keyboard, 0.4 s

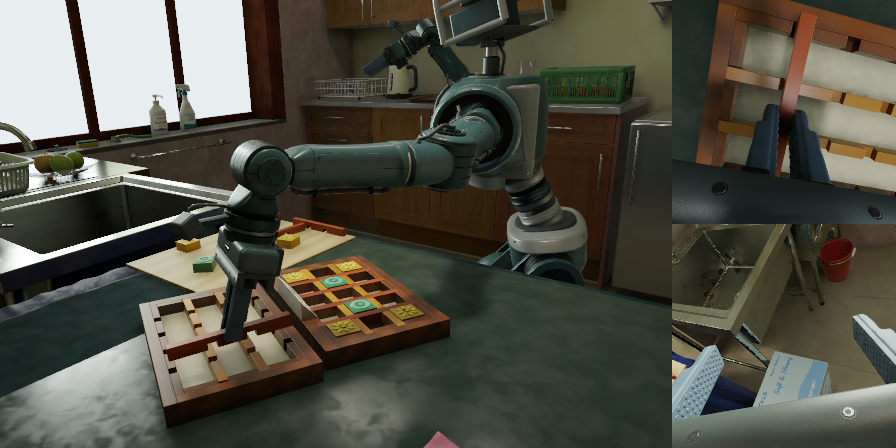R 102 40 1704, -85 51 10, 18 11 98, 110. L -146 322 604, -25 96 -12, -42 0 91, 11. Base. Camera 391, -1 30 95, 100 4 0

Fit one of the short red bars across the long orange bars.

L> f9 s1 x11
